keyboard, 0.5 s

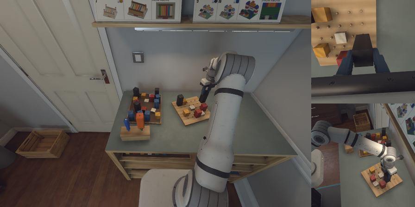R 369 577 666, 0 100 0, 95 0 32, 36. Base. Camera 755, 0 72 69, 100 0 0

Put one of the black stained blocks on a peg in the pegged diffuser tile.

> f34 s1 x8
